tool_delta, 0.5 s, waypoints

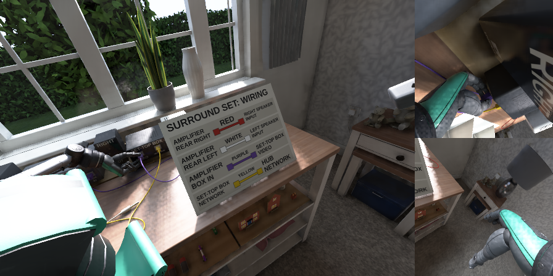R 337 268 185, 0 100 0, 71 0 70, 96, tips 15 -12 123, 21 106 124, 4 106 125, -13 107 122, -28 104 102. L -367 409 536, 82 14 55, 12 -99 7, 10, tips 17 -35 124, 24 -60 125, 6 -59 124, -10 -43 56, -22 -42 51. Base. Head 46 25. Camera 466, -9 55 83, 99 16 0

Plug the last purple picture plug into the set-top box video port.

R500500500t500500500 L499501499500500505490t501490497i499507498m500505498r499500500l500500500 B500500500
